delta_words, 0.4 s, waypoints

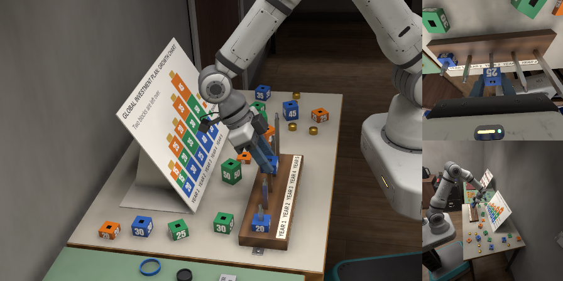R 69 746 1056, 48 87 -12, 24 0 97, 35. Base. Camera 861, -5 54 84, 100 8 0

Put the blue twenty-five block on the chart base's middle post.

R right 1 down 54 away 1 tipaway 0 close 35 B500500500
